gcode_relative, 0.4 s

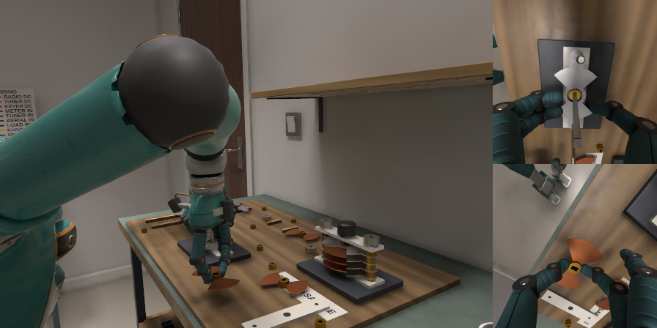R 391 -214 64, 0 1 -100, 79 62 1, 44, tips 0 -16 146, 12 75 147, -12 15 147. L 474 -21 60, 2 0 -100, 100 0 2, 34, tips 0 28 130, 12 -23 131, -12 -23 131. Base. Camera 162 -779 346, 47 87 -15, 87 -48 -4

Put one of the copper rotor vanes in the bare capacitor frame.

T1 G91 G1 X23.2 Y56.2 Z42.5 A0.0 B0.1 C25.6 S28.9
T2 G91 G1 X-15.9 Y38.5 Z61.5 A0.1 B0.8 C-4.2 S36.6
T2 M100 (thumb) 0.0 -1.2 0.0
